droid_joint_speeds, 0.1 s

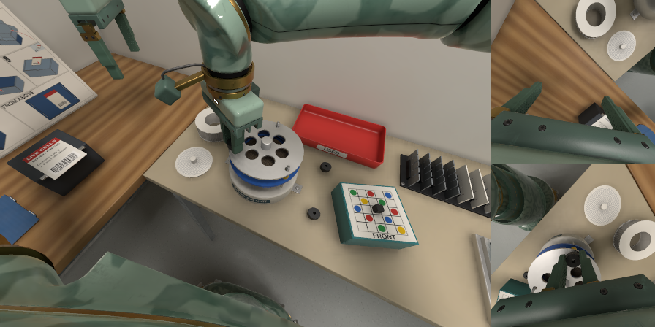R joints 129 -7 -99 87 -95 95 -80, 425 117 132, -1 2 -100, 63 78 1, 23. L joints 124 63 -87 90 152 -140 13, 527 403 206, 0 0 -100, -94 -35 0, 110. Torso joints 186. Base. Head 17 56. Camera 205 22 406, 54 17 -83, 30 -95 0

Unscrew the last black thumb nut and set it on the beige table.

[0.05, -0.01, -0.02, -0.02, 0.08, -0.01, -2.11, 0.92, 0.00, 0.00, 0.00, 0.00, 0.00, 0.00, 0.00, 0.00, 0.000, 0.000, 0.000, 0.00, 0.00, 0.00]
